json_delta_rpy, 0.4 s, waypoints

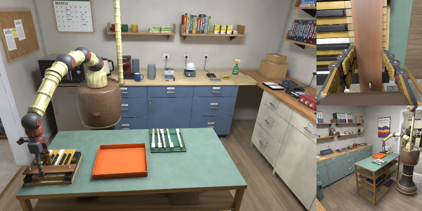R 811 -168 82, -1 1 -100, 100 0 -1, 55. Base. Camera 1715 334 853, -90 10 -42, 10 99 2

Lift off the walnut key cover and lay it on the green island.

{"arm": {"position": {"x": -0.3, "y": -1.4, "z": 7.4}, "rotation": {"roll": -0.3, "pitch": 0.0, "yaw": 0.0}, "grip": 0.34}}
